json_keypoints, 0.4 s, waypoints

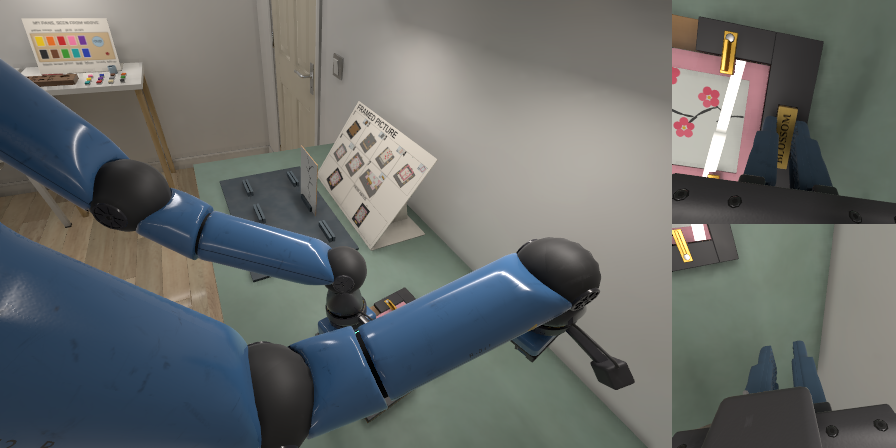R 627 -443 182, 39 -17 -91, 90 -11 41, 19. L 443 -238 35, -6 -25 -97, -98 18 1, 17. Base. Camera 215 -399 624, 54 54 -65, 74 -67 5
{"right": {"points": [580.0, -422.9, 290.7, 609.1, -440.7, 174.0, 644.5, -445.2, 190.1]}, "left": {"points": [450.0, -207.6, 151.0, 425.1, -234.6, 35.3, 461.0, -241.2, 34.8]}, "base": [0.0, 0.0, 0.000]}

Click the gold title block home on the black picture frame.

{"right": {"points": [579.5, -422.4, 290.8, 608.6, -440.3, 174.1, 644.0, -444.7, 190.2]}, "left": {"points": [448.8, -208.0, 149.4, 417.1, -233.3, 33.3, 469.8, -243.0, 33.4]}, "base": [0.0, 0.1, 0.000]}
